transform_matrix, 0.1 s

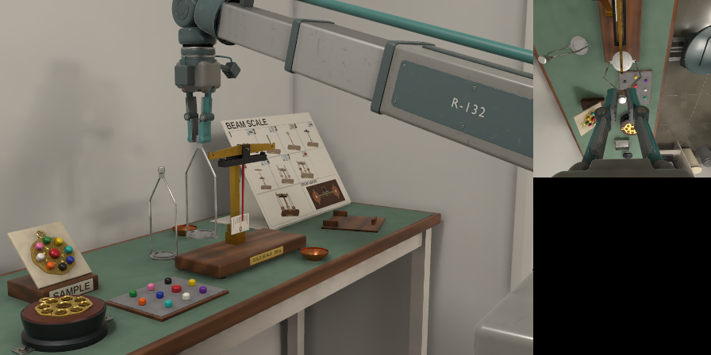R 789 -138 271, 0 1 -100, -100 2 0, 14. Base. Camera -23 765 385, 58 -80 -16, -81 -59 0
matrix: -0.015 -1.000 0.001 0.789 -1.000 0.015 0.005 -0.138 -0.005 -0.001 -1.000 0.271; gripper: 0.014
base: 0.000 0.000 0.000

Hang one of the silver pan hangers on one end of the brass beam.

matrix: -0.020 -1.000 0.001 0.789 -1.000 0.020 0.005 -0.141 -0.005 -0.001 -1.000 0.271; gripper: 0.000
